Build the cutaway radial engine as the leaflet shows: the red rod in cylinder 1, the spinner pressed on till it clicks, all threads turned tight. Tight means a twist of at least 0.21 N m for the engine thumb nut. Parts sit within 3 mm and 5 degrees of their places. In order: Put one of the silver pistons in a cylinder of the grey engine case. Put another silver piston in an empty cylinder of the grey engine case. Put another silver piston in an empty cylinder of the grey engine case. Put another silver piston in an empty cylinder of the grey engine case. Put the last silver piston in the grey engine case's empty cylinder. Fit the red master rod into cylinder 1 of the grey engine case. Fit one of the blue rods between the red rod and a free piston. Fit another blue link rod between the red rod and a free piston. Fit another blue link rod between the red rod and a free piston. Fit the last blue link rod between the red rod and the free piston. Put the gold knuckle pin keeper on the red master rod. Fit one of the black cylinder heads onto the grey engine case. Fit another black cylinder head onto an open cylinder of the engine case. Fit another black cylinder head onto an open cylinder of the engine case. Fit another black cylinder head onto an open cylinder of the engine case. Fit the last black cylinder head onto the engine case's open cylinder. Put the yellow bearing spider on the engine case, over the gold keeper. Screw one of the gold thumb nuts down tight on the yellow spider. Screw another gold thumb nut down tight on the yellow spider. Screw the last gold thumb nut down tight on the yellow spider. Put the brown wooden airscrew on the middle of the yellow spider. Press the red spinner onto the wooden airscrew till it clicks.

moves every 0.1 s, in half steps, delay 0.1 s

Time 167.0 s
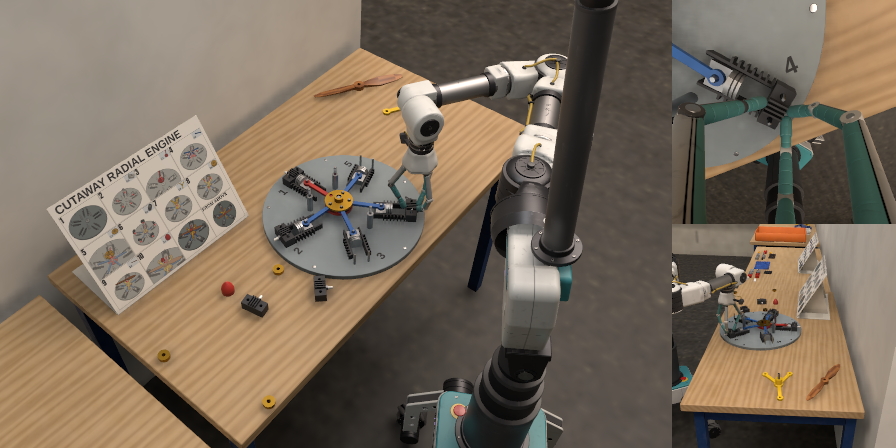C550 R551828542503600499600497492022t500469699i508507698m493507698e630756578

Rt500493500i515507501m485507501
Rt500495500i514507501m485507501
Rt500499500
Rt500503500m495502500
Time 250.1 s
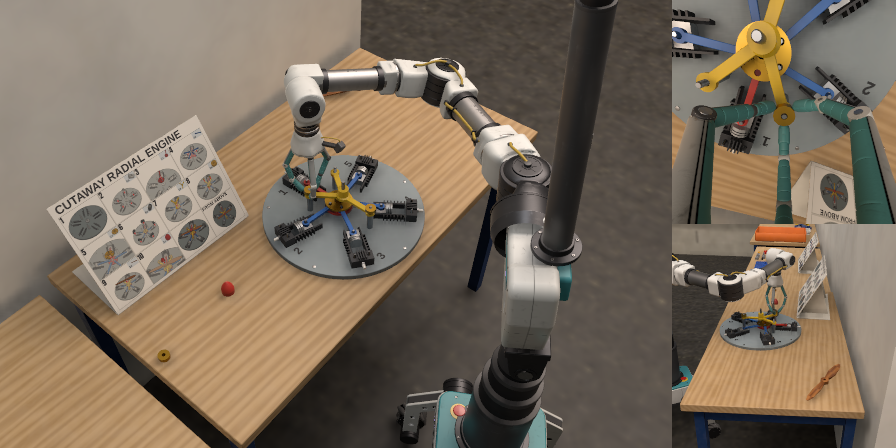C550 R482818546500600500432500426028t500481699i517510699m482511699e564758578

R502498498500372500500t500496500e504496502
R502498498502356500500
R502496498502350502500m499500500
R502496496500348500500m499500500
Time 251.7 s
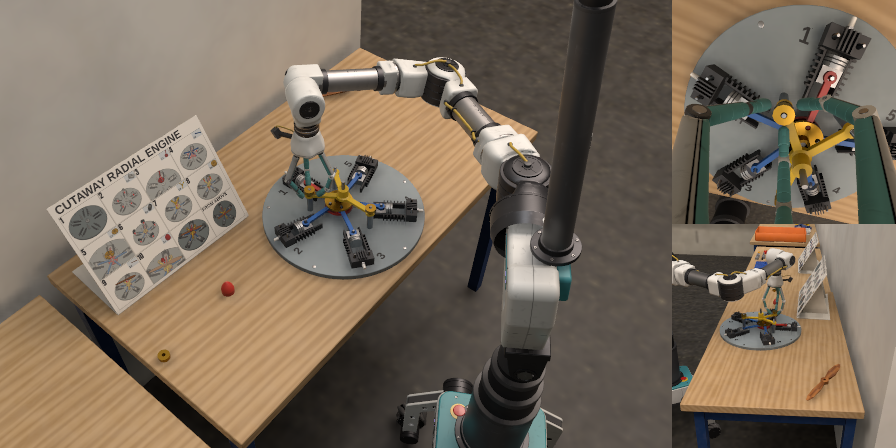C550 R482818546500600500570500571036t500475699i521512699m479512700e564758578

R500496498500348500500
R502498498500348502500
R502498498500346502500
R502498498502346500500
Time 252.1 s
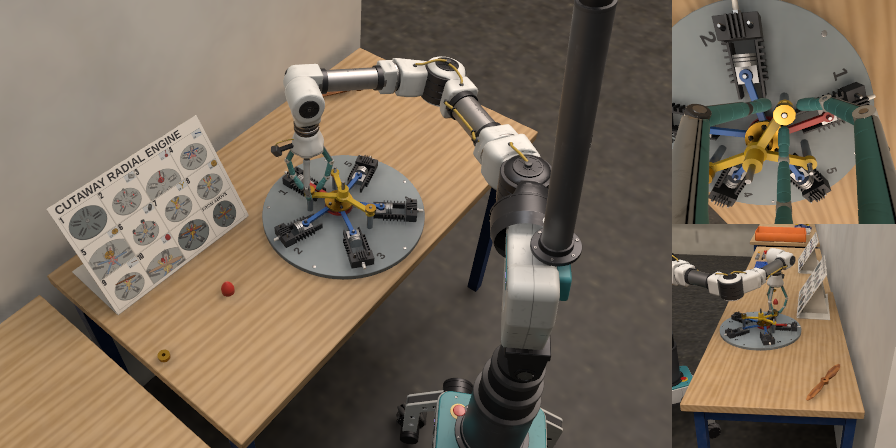C550 R482818546500600500494500600036t500475699i521512699m479512700e564757578

R502496498502346500500t500502500i499499500m502499500e500496500
R502496496502346500500t500503500i497498500m505498499
R502496498500354500500t500508498i490494498m511494497
R502498498500394500500t500501500i499499500m502499500
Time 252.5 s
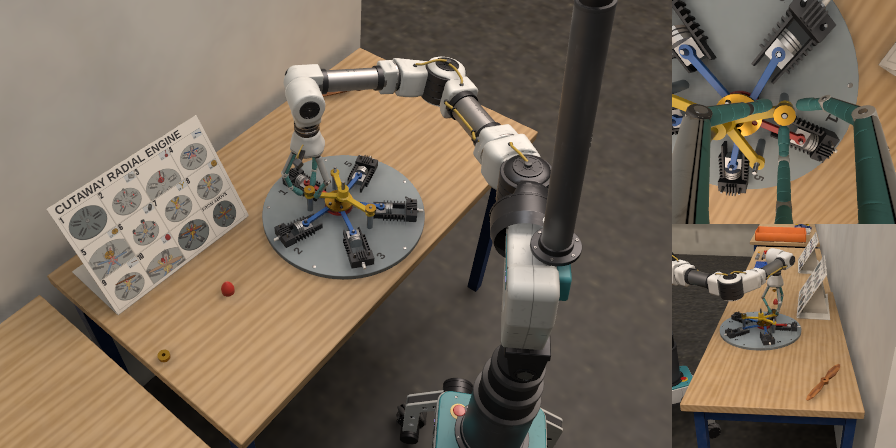C550 R482818546500600500415500553030t500478699i519511699m482511699e565757578

R500498498500440500500t500498501i502501501m497502501
Ri504501501m496504501
hold
Ri501500500
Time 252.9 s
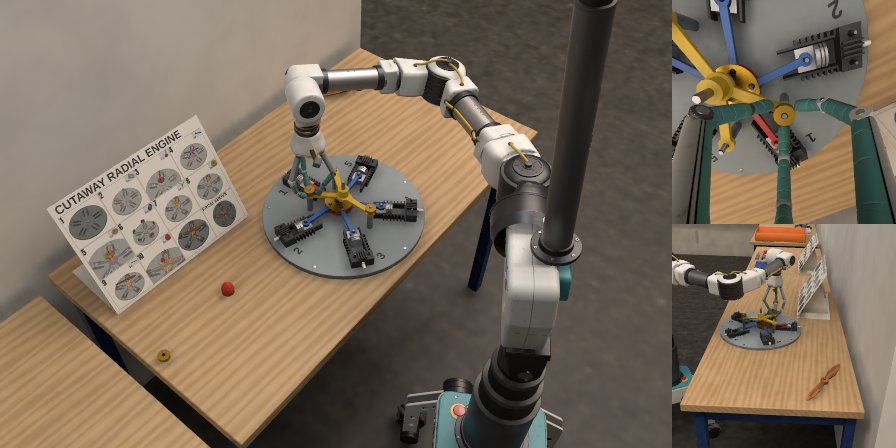C550 R482818546500600500402500519031t500478700i519511699m481511699e564757578

Rm500499500
Rt500505500i496498500m504497500
R502496498
R502494498500512500500i496498500m504498500
R502494498500530500500t500505498i494497498m506497498
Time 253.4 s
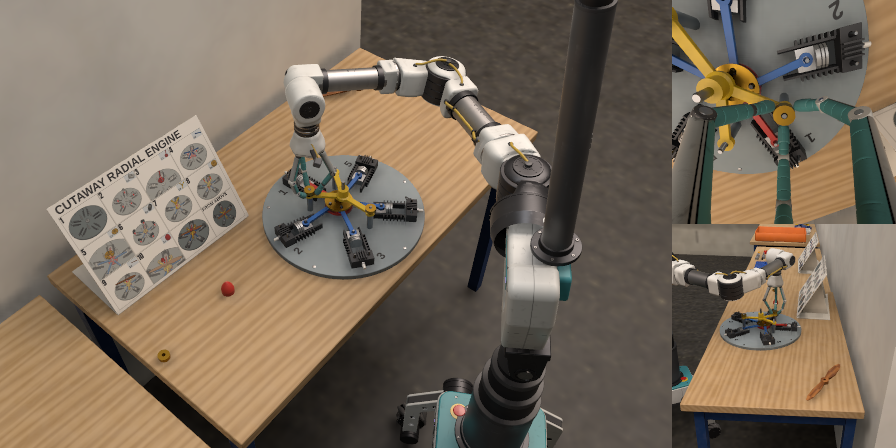C550 R482818546500600500402500519025t500482700i517510700m483509700e564757578

R502496498500562500500t500511496i487492495m513493495
R502496496500600500500t500515494i481489492m519489492
R502496496500632500500t500515495i480490493m518488493
R502496496500650500500i480490492m517487493e500498500
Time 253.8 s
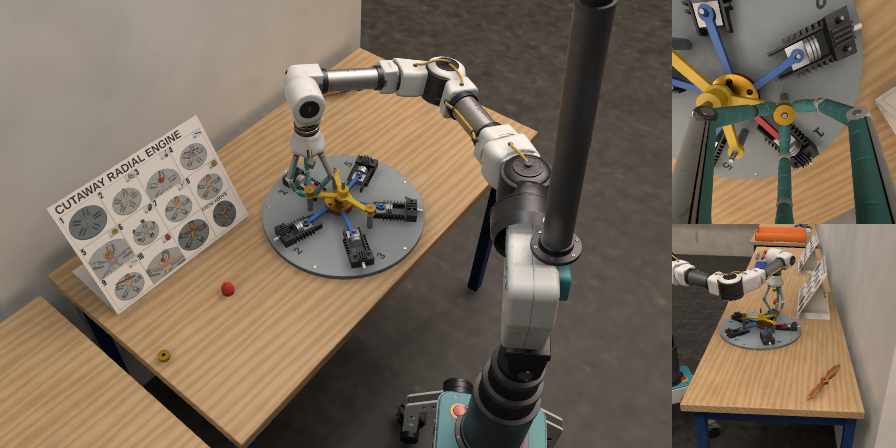C550 R482818546500600500415500553021t500484698i516508699m486510699e564757578

R502496498500656500500i480489492
R502494498500658500500m517486492
R502496498500658500500
R502496498500658500500
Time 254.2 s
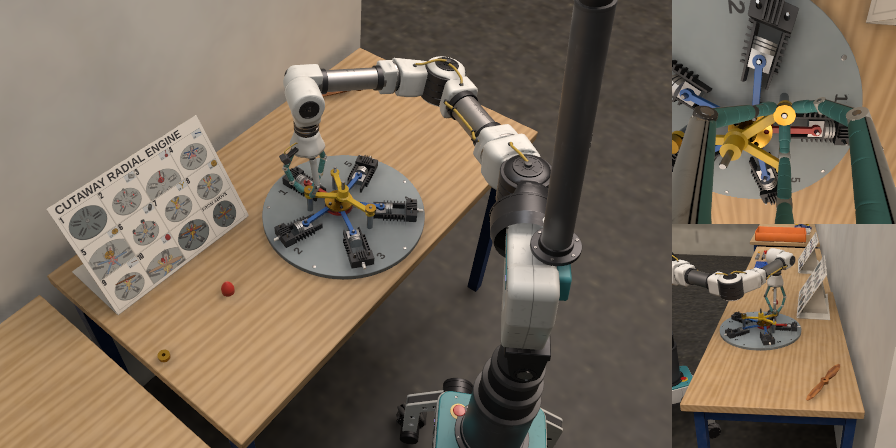C550 R482818546500600500483500599021t500484699i515509699m485509699e564757578

R502496498500658500500
R502496498500660500500e504498502
R502496498500660500500
R502494498500660500500
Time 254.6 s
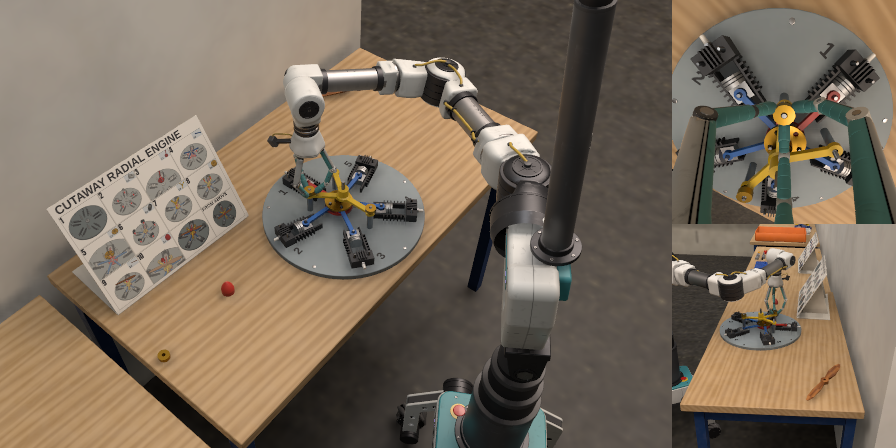C550 R482818546500600500565500576021t500483699i515509699m485509699e564757578

R502496498500658500500
R502496498500658500500
R502496498500658500500
R502496498500660500500e500498500
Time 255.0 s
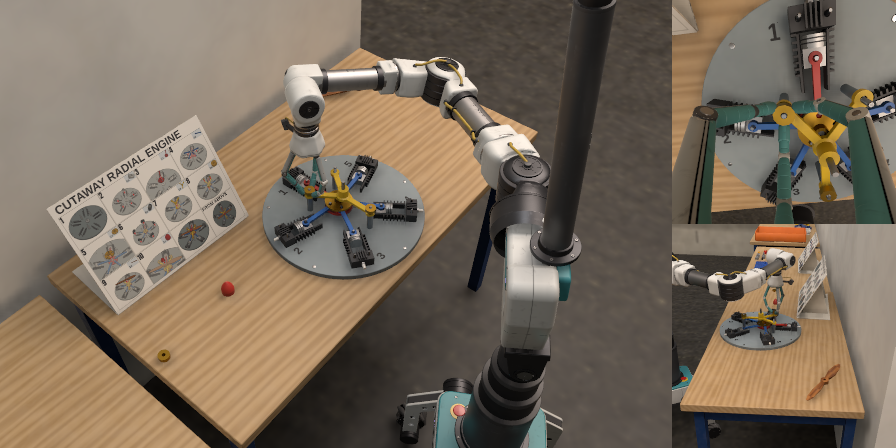C550 R482818546500600499599500510021t500483699i515509699m485509699e564757578

R502496498500660500500
R504496498500660500500
R504496498500658500500
R504496498500658500500
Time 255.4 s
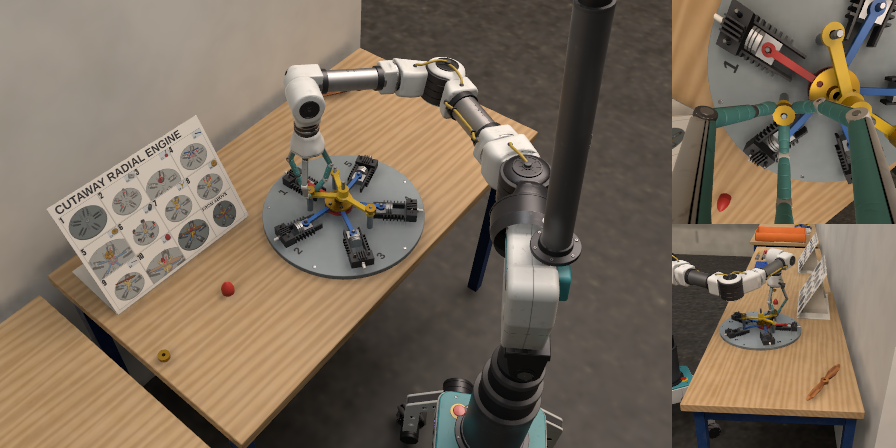C550 R482818546500600500564500423021t500483699i514509699m485509699e565757578

R502496498500658500500
R502496498500658500500t500515495i483488493m518486493e500498500
R502496498500658500500
R502496498500658500500
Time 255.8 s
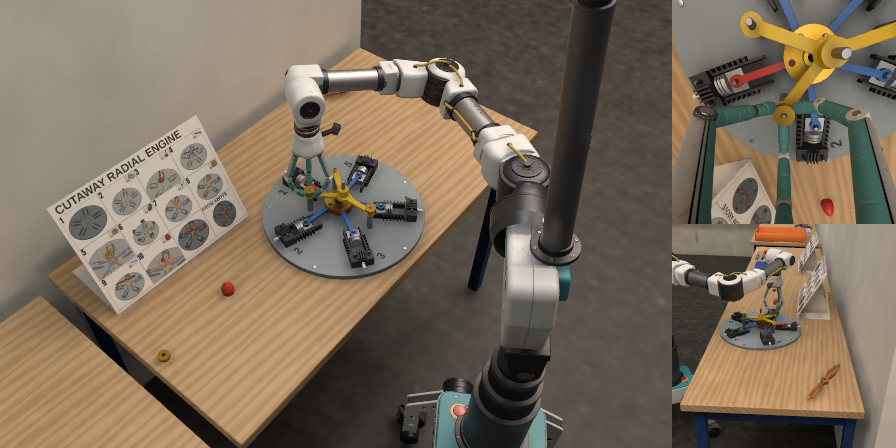C550 R482818546500600500482500402021t500484699i514509699m485509699e564757578

R502496498500634500500t500508498i491494497m509493497
R502496498500586500500t500499500i499500500m500500499
R502496498500538500500i500501500m499500500
R502496498500502500500t500498500i501501500m499500500
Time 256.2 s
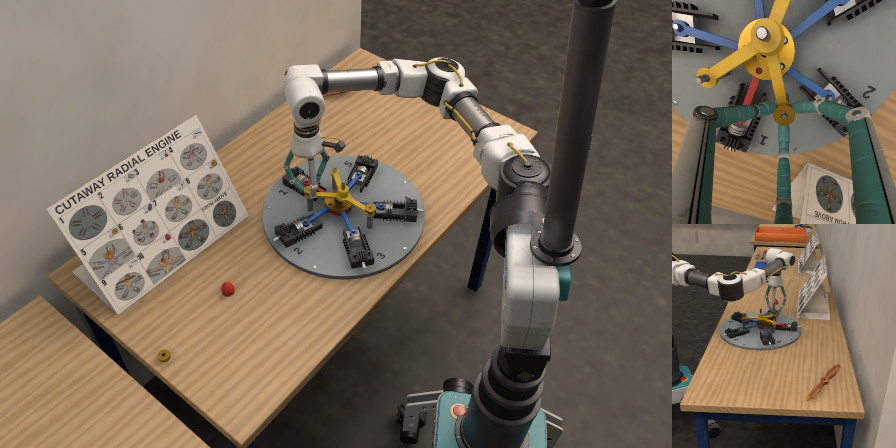C550 R482818546500600500425500434024t500482699i516510699m484510699e564758578

R502496498500472500500t500498500i501501500m499500500
R502496498500442500500t500497500i502501500m498501500
R502498498500410500500t500495500i504502500m496502500
R502498498500382500500
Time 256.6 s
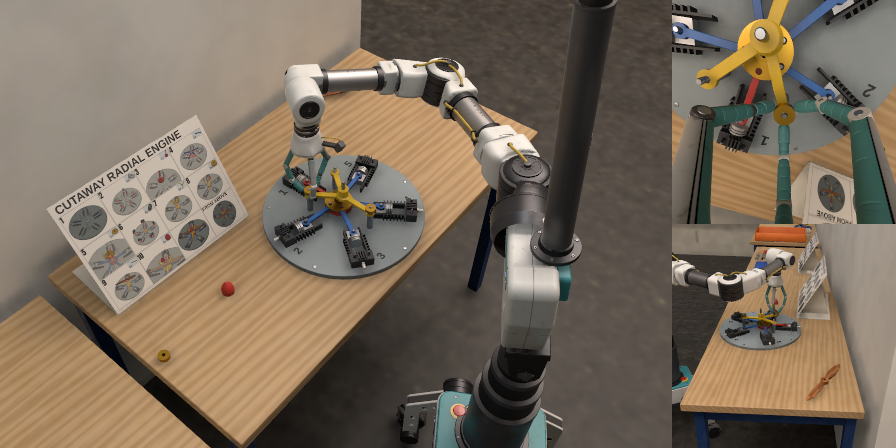C550 R482818546500600500436500423029t500479699i518511699m482510699e564758578

R502498498500362500500t500497500i503501500e500496500
R502496496500352500500m499501500
R502496496500348500500
R502496496500348500500
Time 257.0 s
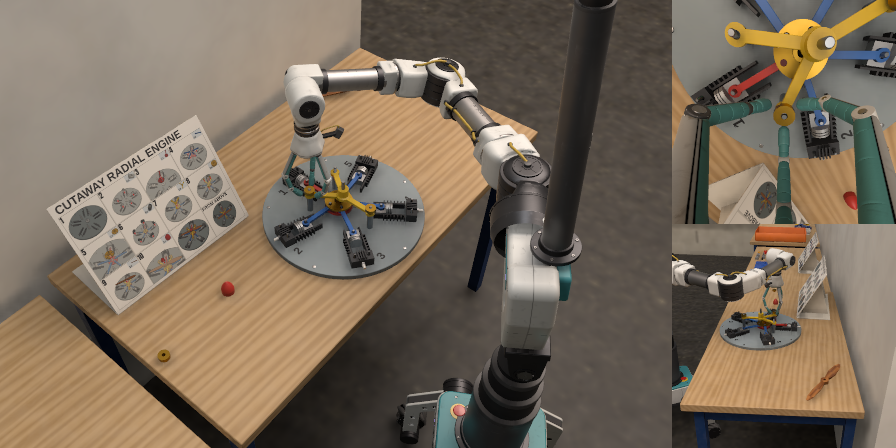C550 R482818546500600500505500400036t500475699i521512699m479512699e564757578

R502496498502348500500
R502496498502348502500
R502496498500346502500
R502498498500346500500e504496502
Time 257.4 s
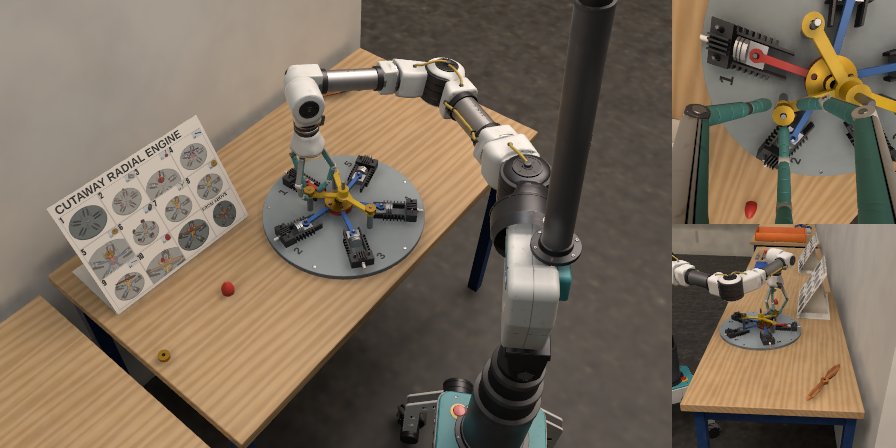C550 R482818546500600500578500437036t500475699i521512699m478513699e564758578

R502498498500346500500
R502498498502348500500
R502496498500348500500
R502498498500346500500
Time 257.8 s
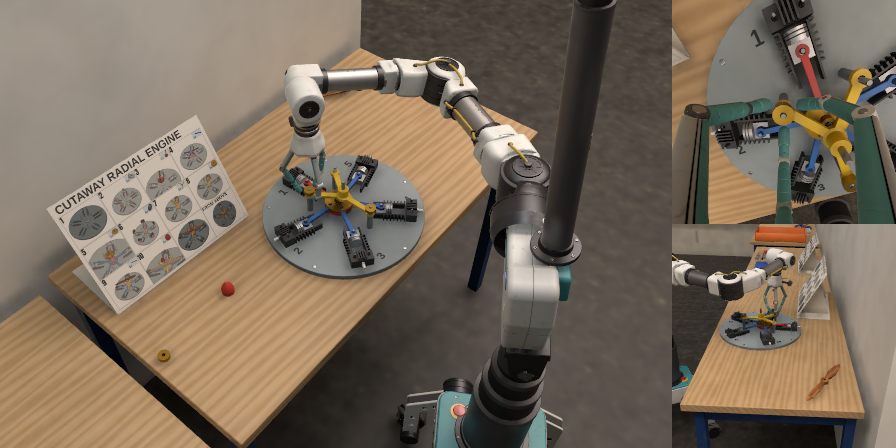C550 R482818546500600500599500516036t500475699i521512699m478513699e564757578

R502498498500346500500
R502498496500346502500
R502496496500348502500e506496502
R502496498500348502500
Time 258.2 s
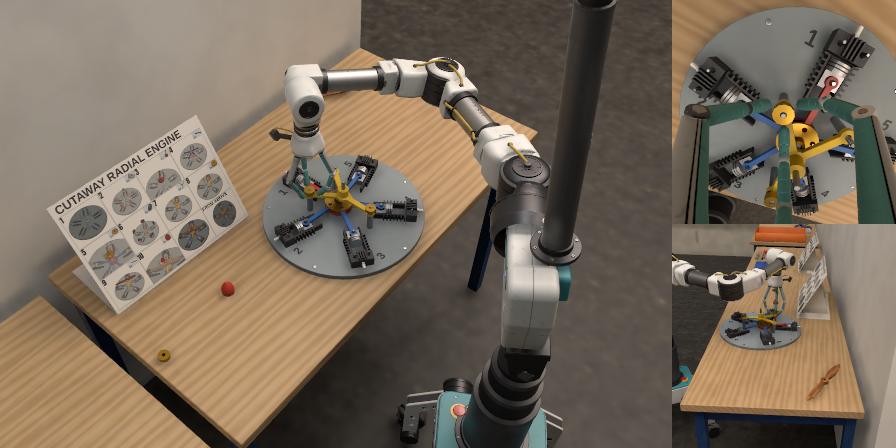C550 R482818546500600500562500578036t500475699i521512699m478513699e564758578

R502496498502348500500
R502498498502346500500
R500498498502346500500
R500496498500346500500
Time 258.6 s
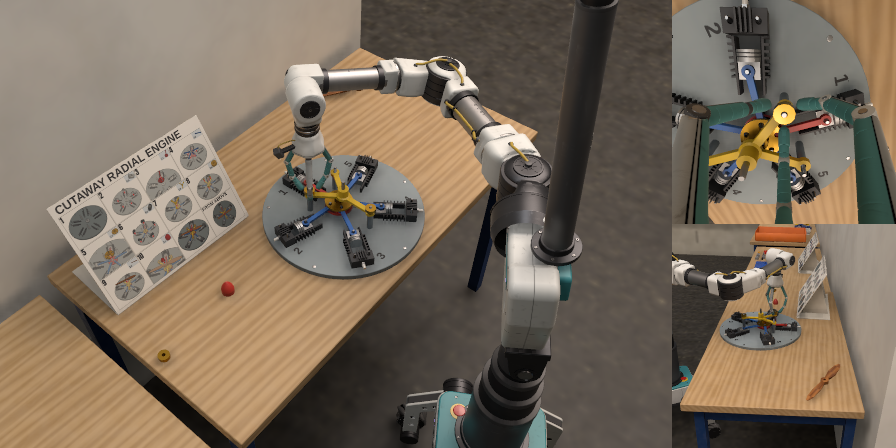C550 R482818546500600500473500596036t500475699i521512699m478513699e564757578

R502496498500346500500i498499500m501499500
R502496498500346500500t500505499i493496498m507496498e504496502
R502498498502372500500t500501500i499499500m502499500
R502496498502418500500t500503500i496498499m504498499
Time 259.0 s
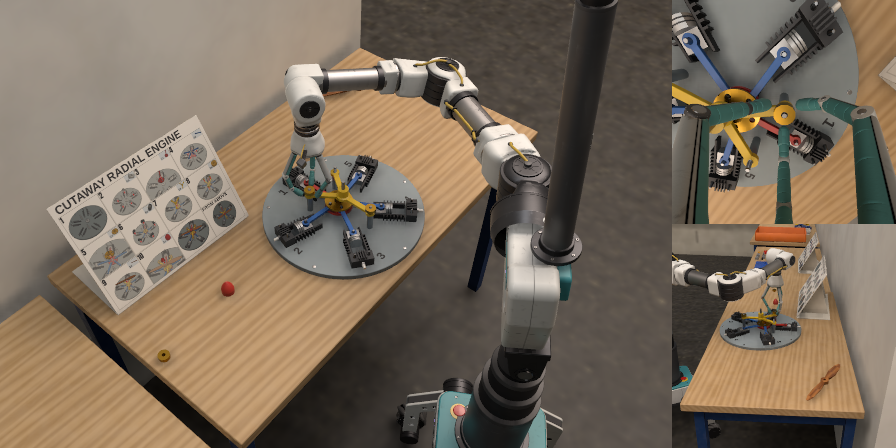C550 R482818546500600500415500553032t500476699i519511699m480511699e564757578

R502498496500460500500t500499501i502501501m498501501
hold
hold
hold
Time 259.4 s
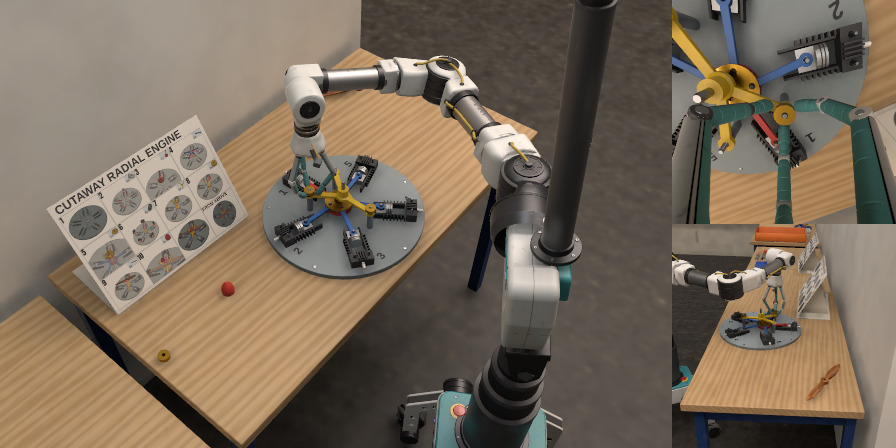C550 R482818546500600500402500519031t500478699i519511699m481511699e564757578

R500496498t500503500i498499500m502499500
R500496498500506500500t500505500i496498500m504498500
R500496498500522500500t500505500
R502496498500544500500t500504499i494497499m506497499
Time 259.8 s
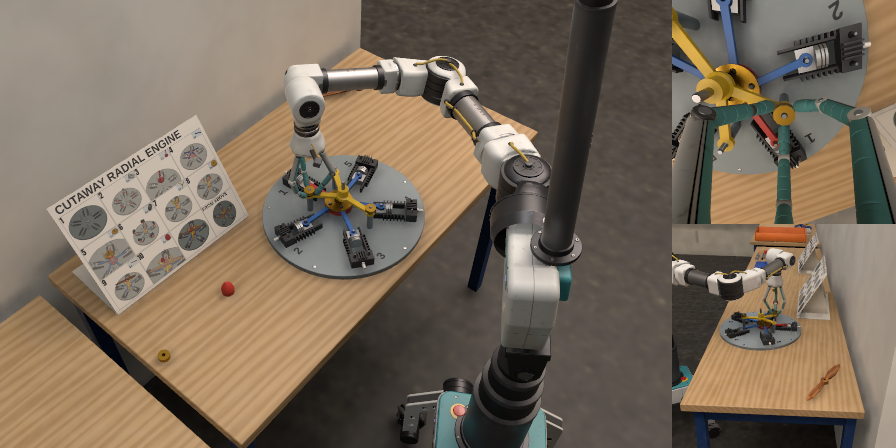C550 R482818546500600500402500520025t500481699i517510699m483510699e564757578

R502496498500582500500t500508497i489494496m511493496
R502496498500618500500t500511496i486492495m513491495
R502496498500642500500
R502496498500654500500i486493495
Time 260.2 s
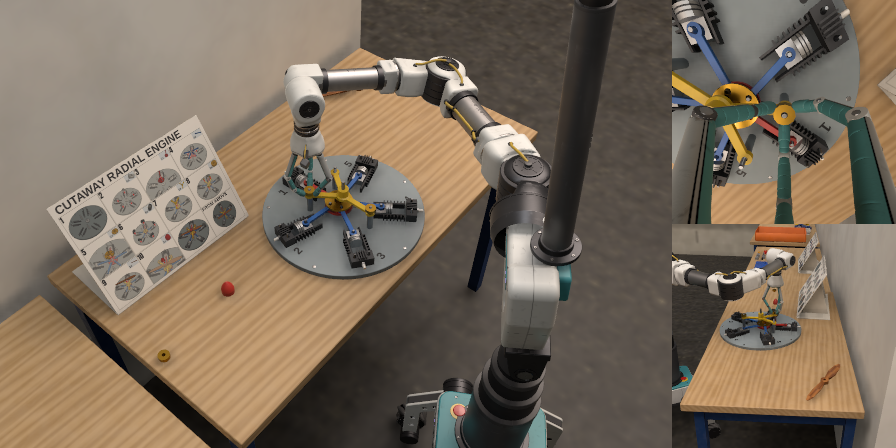C550 R482818546500600500428500569022t500483699i516508699m485509699e564757578

R502496498500656500500e500498500
R502496498500658500500
R502496498500658500500
R502496498500660500500
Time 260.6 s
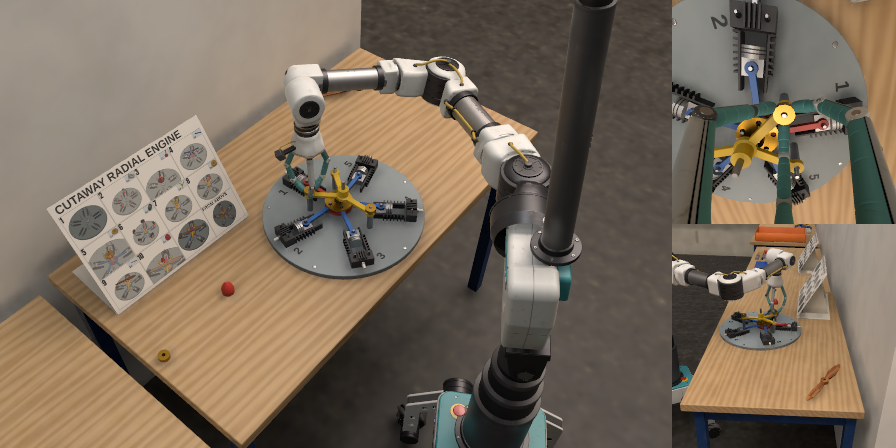C550 R482818546500600500505500600021t500483699i515508699m485508699e564757578

R502496498500660500500
R502496498500660500500
R502496498500658500500e500498500
R502496498500658500500
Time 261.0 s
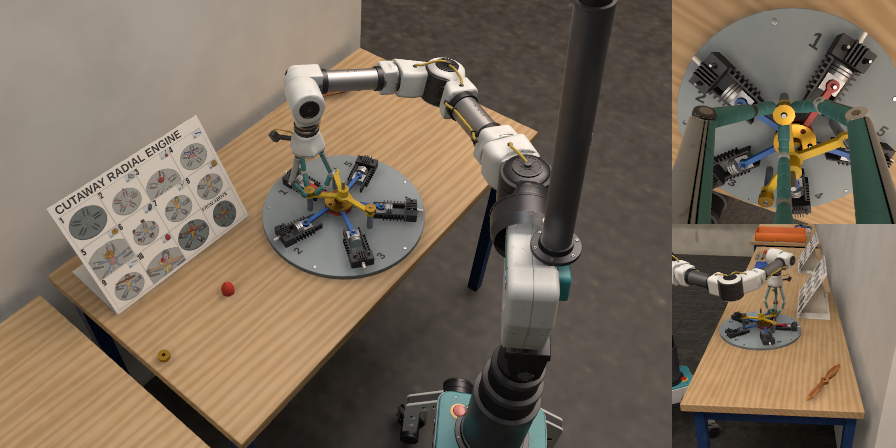C550 R482818546500600500580500560021t500482699i515508699m485508699e564758578

R502496498500658500500
R502496500500660500500
R502496500500660500500
R502496498500658500500
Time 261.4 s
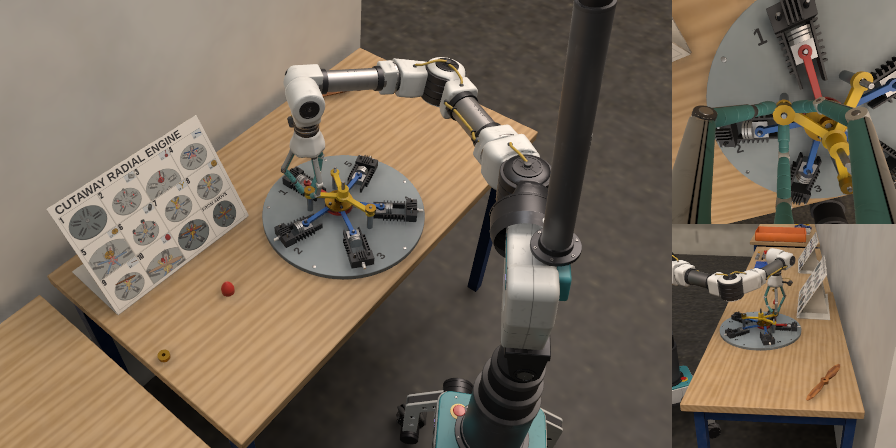C550 R482818546500600500597500477021t500483699i515508699m485508699e564758578

R502496498500658500500t500511496i485492494m515492494e500498500
R502496498500658500500t500513496i483490493m517490493
R502496498500660500500i482490493m518490493
R502496498500660500500t500513496
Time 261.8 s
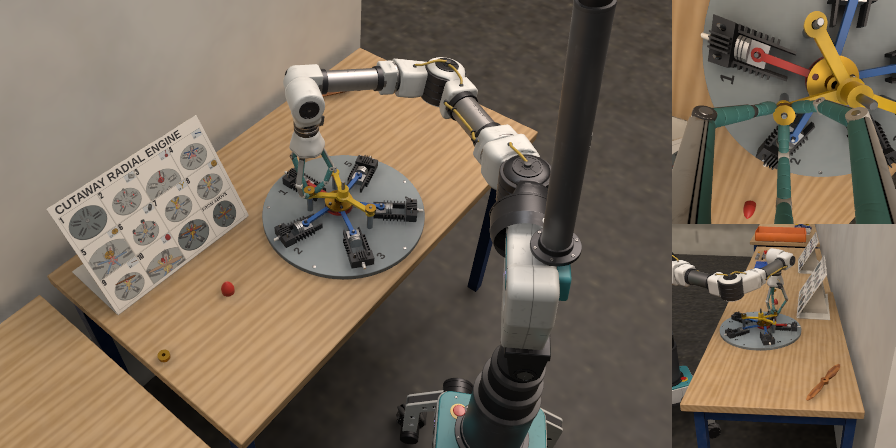C550 R482818546500600500546500411021t500483699i515509699m485508699e564757578

R502496498500658500500t500511497i485491494m514492494
R502496498500658500500t500509497i487493495m512493495
R504496498500658500500e500498500
R504496498500652500500t500507498i490494496m509494497
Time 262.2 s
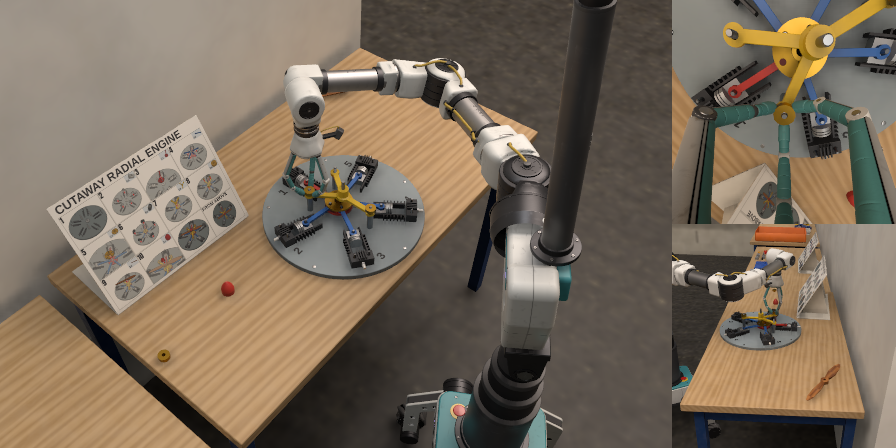C550 R482818546500600500461500408021t500483698i515509699m485509699e564758578

R502496498500610500500t500502499i496498499m503498499
Rt500499500i501500500m499500500
R502496498500516500500t500499500m499500500
R502496498500488500500t500498500i501501500m498500500
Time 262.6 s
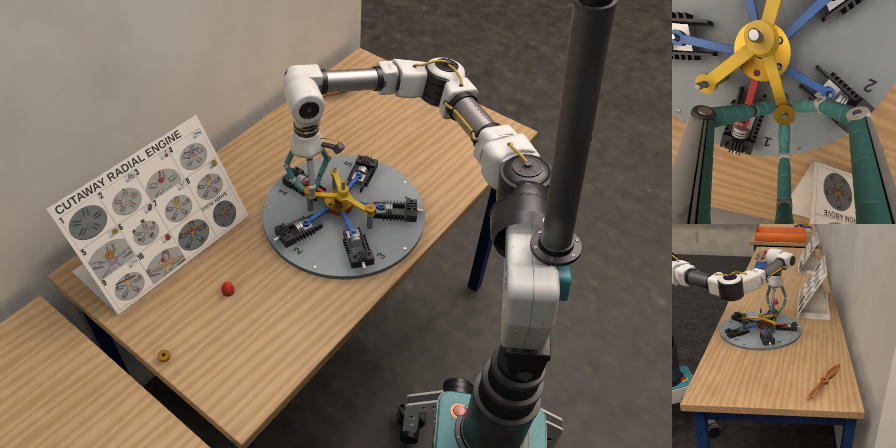C550 R482818546500600500424500435025t500481699i517509699m484510699e564758578

R502496496500456500500t500498500i501501500m498501500
R502498498500428500500t500495500i504503500m496502500
R502498498500394500500m496503500
R502498498500372500500t500497501m497502500
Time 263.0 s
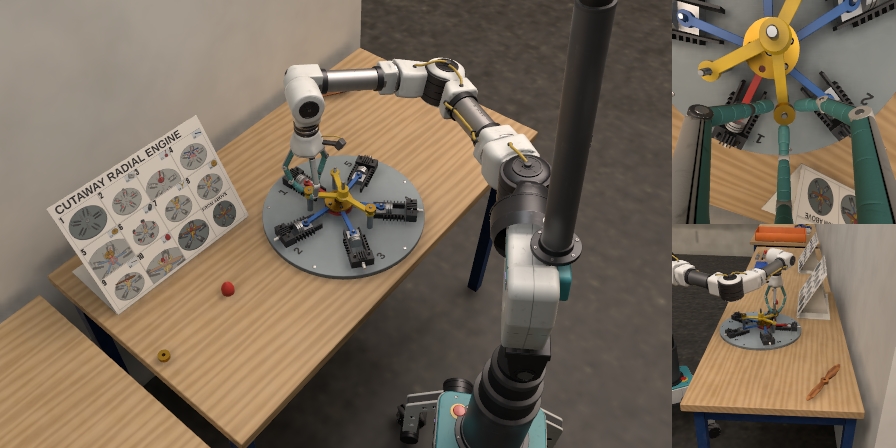C550 R482818546500600500442500419032t500477699i520511699m481511699e564758578

R502498498500356500500
R502498498502350500500e500496500
R502496496502348500500t500499500
R502496496500348502500
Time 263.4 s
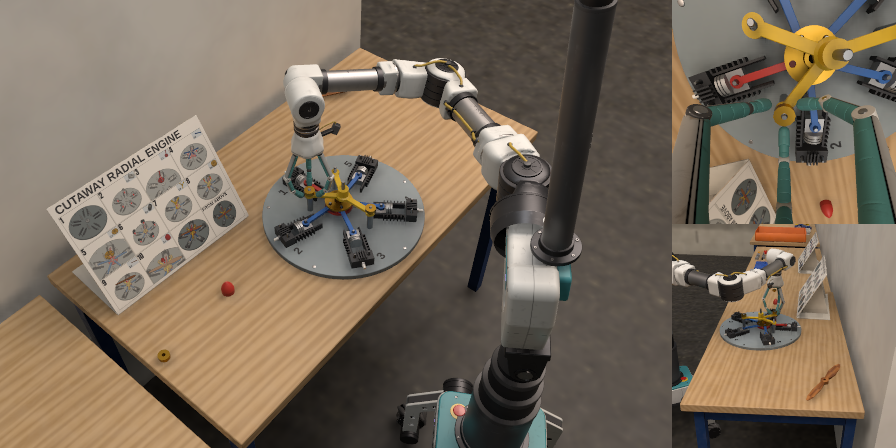C550 R482818546500600500526500403036t500475700i521512699m479512699e564758578

R502496496500346500500
R502498498500346500500
R502498498500346500500
R502498498500348500500e500496500
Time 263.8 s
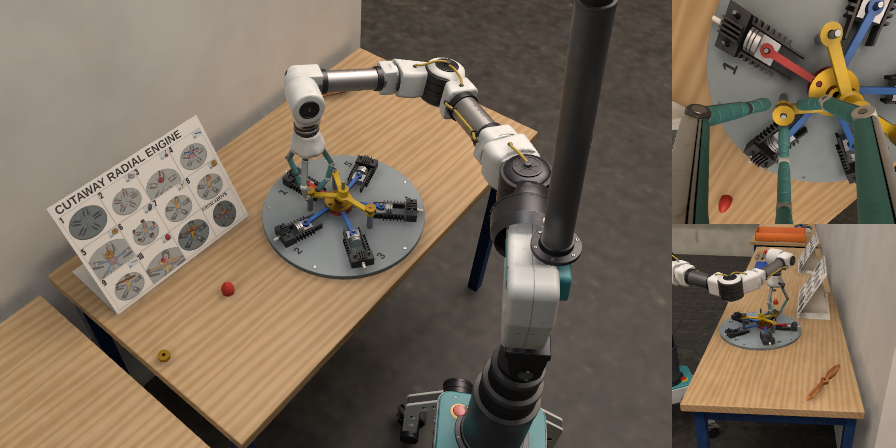C550 R482818546500600500589500455037t500475700i521512699m479512699e564758578

R502496498500348500500
R502496498502348502500
R502496498500346502500
R502496498500346500500
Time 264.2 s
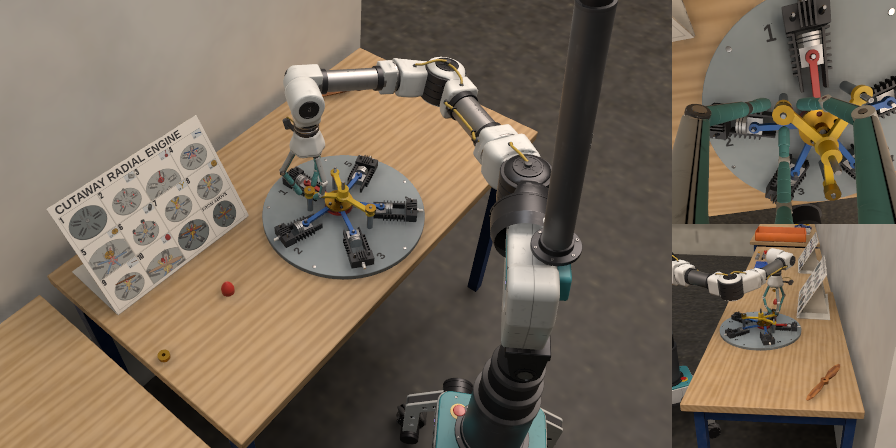C550 R482818546500600500593500536037t500475700i521512699m479512699e564757578

R502498498500346500500
R500498496502346500500
R500498498500348500500e500496500
R502496498500348500500
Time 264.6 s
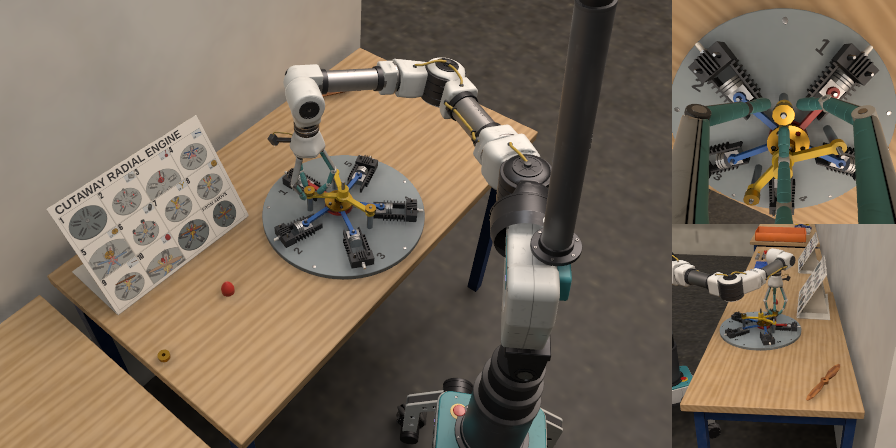C550 R482818546500600500535500594037t500475700i521512699m479512699e564758578

R502496498500348500500
R502496498500346500500
R502496498500346500500
R502498498500346500500t500503500i498499500m502499500
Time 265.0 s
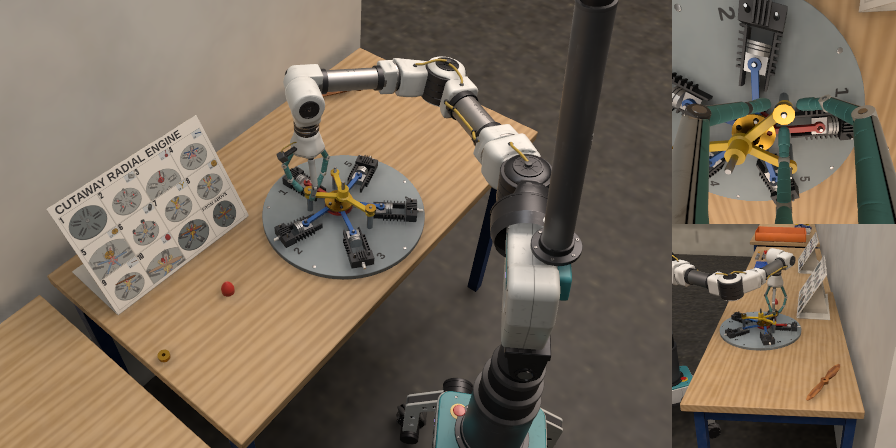C550 R482818546500600500453500588037t500475700i521512699m479512699e564757578

R502498498500346500500t500504499i495497499m505497499
R502498498500354500500t500502500i499499500m501499500e504496502
R502496498500394500500
R502496496500440500500
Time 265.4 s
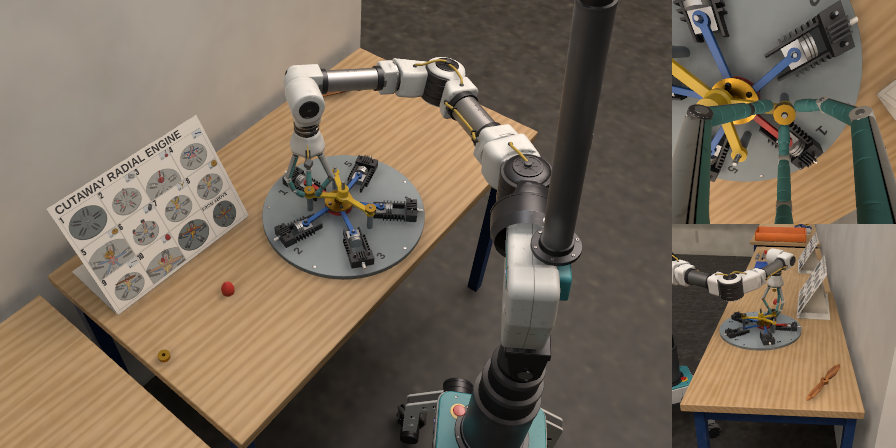C550 R482818546500600500407500536030t500478699i519511699m481511699e564757578

hold
hold
hold
hold
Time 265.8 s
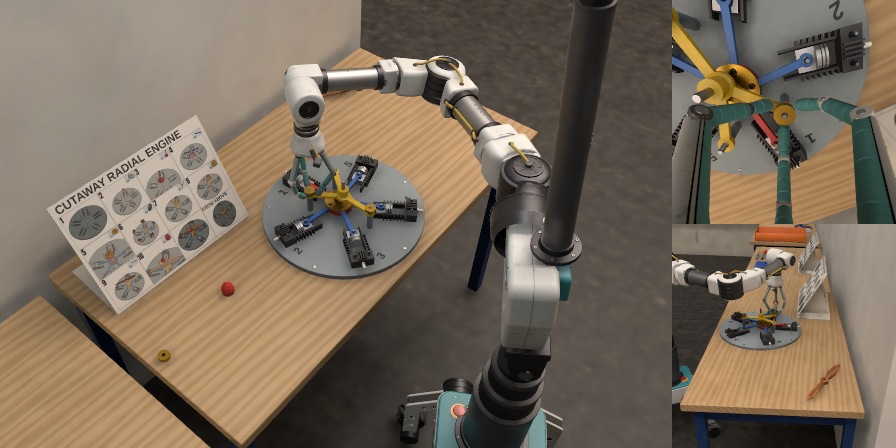C550 R482818546500600500402501519032t500477699i520511699m480511699e564756578

R500498498t500505500i496498500m504498500
R500498498502504502500
R500498498502520502500t500505500i496498500
R502498498500544502500t500504499i496498499m503498499
R502498498500582500500t500514495i484491494m515491494
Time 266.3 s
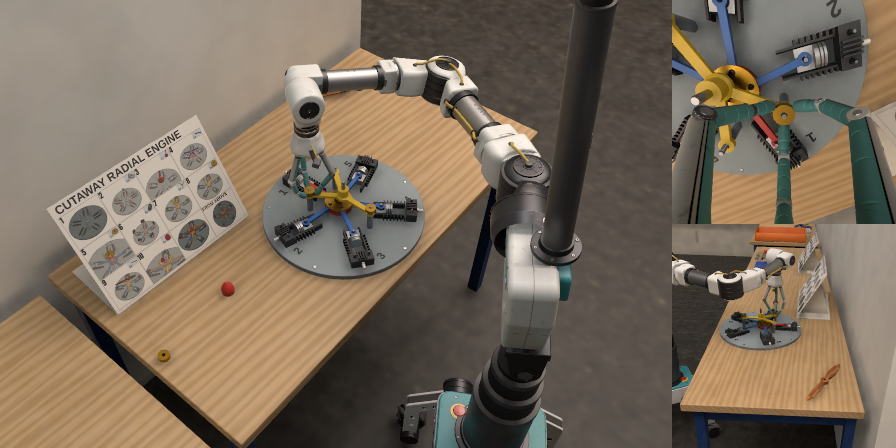C550 R482818546500600500404500528024t500481700i517509700m484509699e564757578

R502498498500618500500t500521492i473486488m525485489
R500496498500642500500t500520492m524485489
R500496498500654500500t500519493
R500496500500656502500t500522491i469486486m527482487
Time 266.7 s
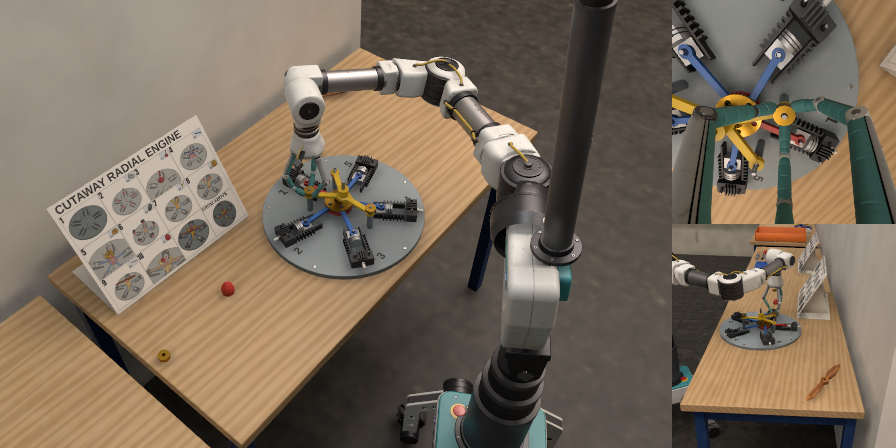C550 R482819546500600500444500583020t500484698i515507698m486509698e564757578

R502496500500658502500t500527489i464483482m533479483e504498502
R502496500500658502500t500530487i460481480m537477480
R502496500500658500500t500531487i459481479m539476479
R502496500498658500500
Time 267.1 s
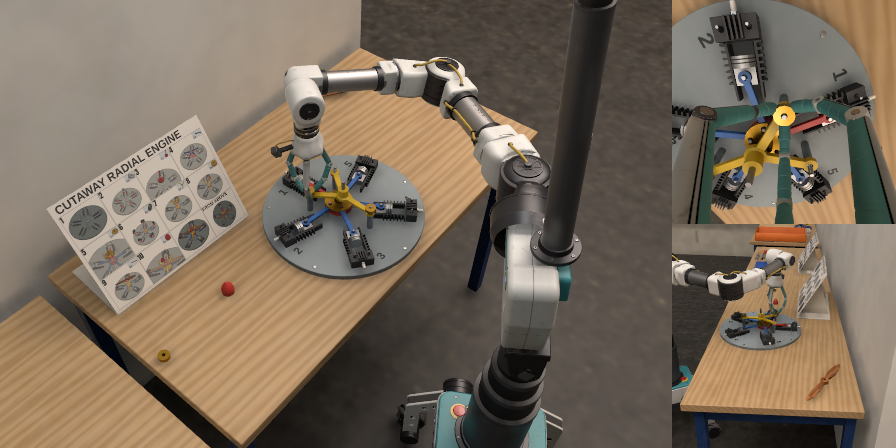C550 R482819546500600500526500596019t500484698i515506698m486509698e564757578

R502496500498658500500i459482479
R504496500500658500500e506498502
R504496498500658500500t500527489i463485482m534477482
R504496498500658500500t500530487i459483479m538475479
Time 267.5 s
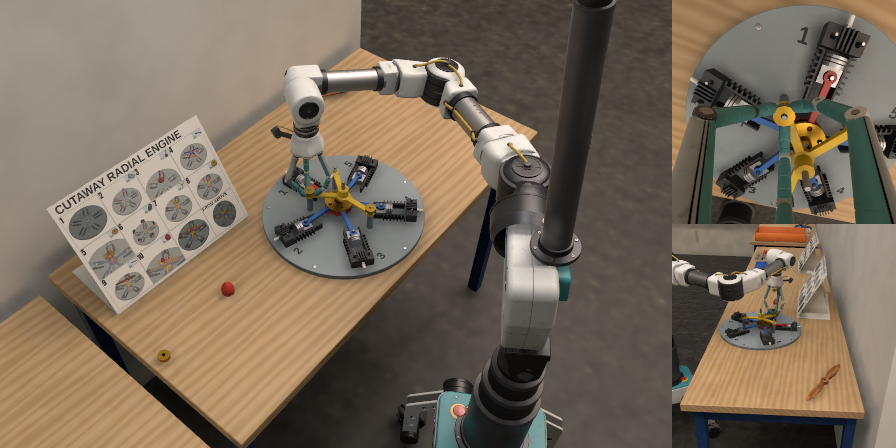C550 R482819546500600500591500542019t500484698i515507698m486509698e564757578

R504496498500660500500
R504496498500660500500
R502496498500658500500i459482479m539475478
R502494496500658500500
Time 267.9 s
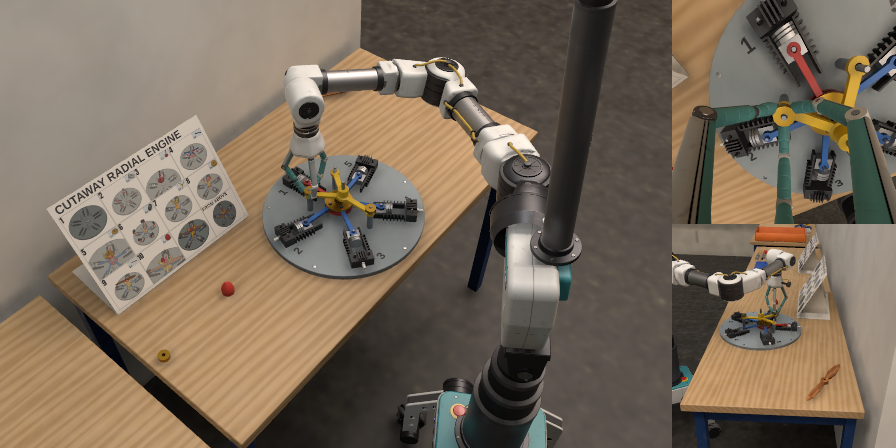C550 R482819546500600500591500458019t500485698i514507698m485509698e564758578

R502494496500658500500t500528489i461484481m537477480e500498500
R502494496500658500500t500520493i469489487m528481486
R502494496500650500500
R502496496500610500500t500522492i466489485m529478485
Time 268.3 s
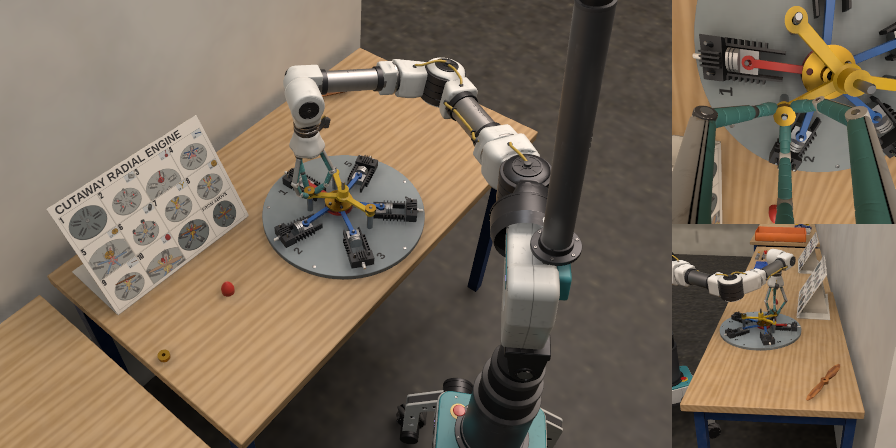C550 R482819546500600500527500404020t500485698i516505698m487511698e564758578

R502496498500564500500t500525490i460489482m531474482
Rt500528488i455490479m533470479
Rt500529488i453491478m532467479
Ri453493478
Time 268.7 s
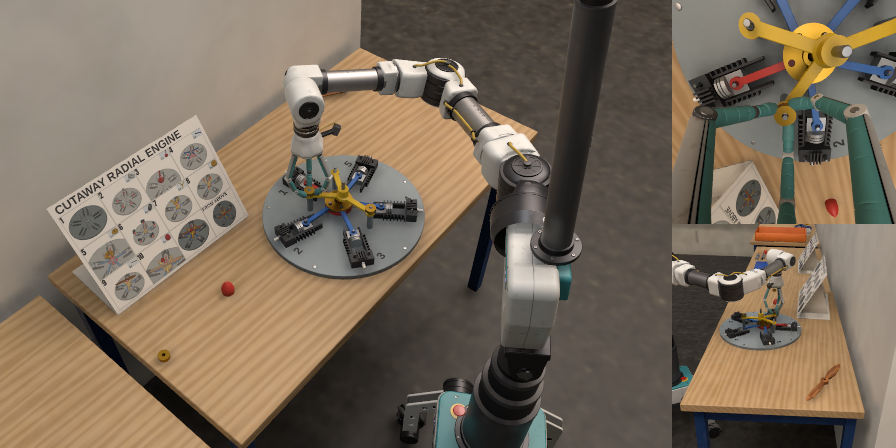C550 R482819547500600500500500400019t500485697i517503698m489513698e564758578

Ri452493478m532465478
R502494496502516500500
R502494496500544500500i452494478m531464478
R502494496500556500500
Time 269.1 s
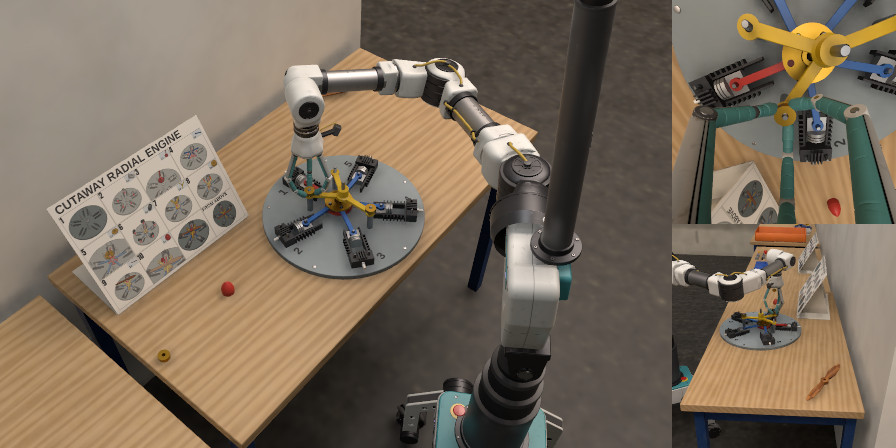C550 R482819547500600500493500400019t500485697i517503698m489513698e564758578

R502494496500546502500t501528489i451496478m530463478
hold
Rt501528489i451498478m529461478
Rt501528489i451499478m528460478
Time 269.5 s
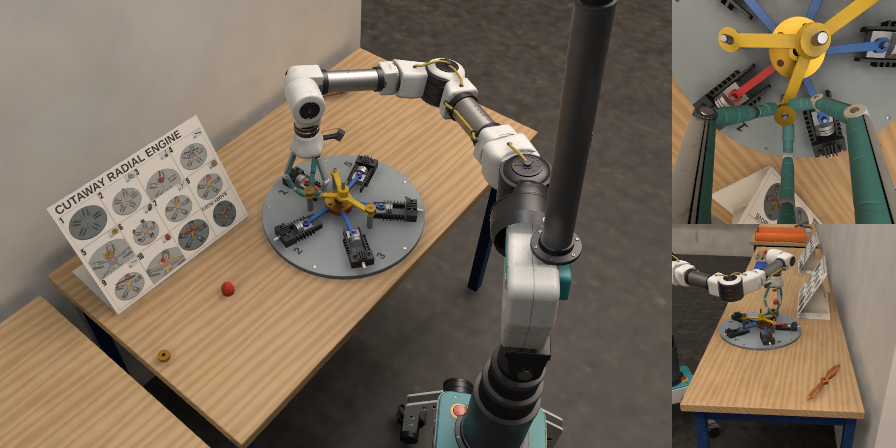C550 R482819547500600500475500403019t500485697i516503698m489513698e564758578

Rt501527489i450500478
Rt501521492i461495484m526472484
Rt500507498i487499497m508489497
Rt500499500i501500500m499500500
Rt500499500i501501500m498500500
